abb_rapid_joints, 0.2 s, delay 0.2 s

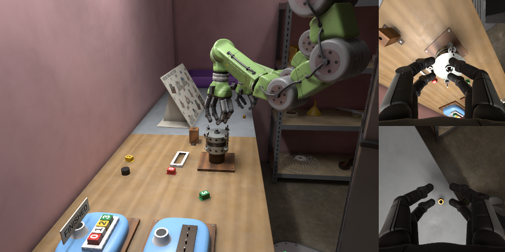R joints 22 18 -2 84 121 117 -56, 477 -452 68, -5 -34 -94, -99 13 0, 30, tips 18 -23 146, 18 23 146, -18 23 146, -18 -23 146. L joints -25 -25 63 75 111 151 120, 413 70 172, 3 10 -99, -94 34 1, 26, tips 19 21 146, 18 -21 146, -18 -21 147, -18 20 146. Torso joints 810. Base. Camera -29 1008 563, 48 -79 -37, -86 -51 -4
T_ROB_R: MoveAbsJ [22.4,18.3,-2.1,84.2,121.5,116.5,-56.3], vmax, fine, tool0;
T_ROB_R: g_MoveTo 30.2;
T_ROB_R: Set_thumb [18.1,-23.5,146.4];
T_ROB_R: Set_index [18.4,22.8,146.2];
T_ROB_R: Set_middle [-18.4,22.6,146.1];
T_ROB_R: Set_ring [-18.4,-23.0,146.4];
T_ROB_L: MoveAbsJ [-25.1,-24.6,63.4,74.5,110.9,151.1,119.6], vmax, fine, tool0;
T_ROB_L: g_MoveTo 26.0;
T_ROB_L: Set_thumb [18.6,20.7,146.3];
T_ROB_L: Set_index [18.4,-21.3,146.5];
T_ROB_L: Set_middle [-18.4,-20.8,146.5];
T_ROB_L: Set_ring [-18.4,20.3,146.4];
Set_torso [810.5];
Set_base [0.0,0.0,0.0];

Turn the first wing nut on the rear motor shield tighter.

T_ROB_R: MoveAbsJ [22.4,18.1,-1.8,84.7,121.0,117.3,-57.0], vmax, fine, tool0;
T_ROB_R: g_MoveTo 30.3;
T_ROB_R: Set_index [18.4,22.9,146.2];
T_ROB_R: Set_middle [-18.4,23.3,145.9];
T_ROB_R: Set_ring [-18.4,-22.7,146.2];
T_ROB_L: MoveAbsJ [-20.8,-16.5,60.0,68.4,110.2,152.6,142.2], vmax, fine, tool0;
T_ROB_L: g_MoveTo 26.5;
T_ROB_L: Set_thumb [18.6,20.9,146.4];
T_ROB_L: Set_middle [-18.4,-20.5,146.5];
T_ROB_L: Set_ring [-18.4,19.9,146.3];
Set_torso [807.5];
Set_base [0.0,-0.1,0.0];
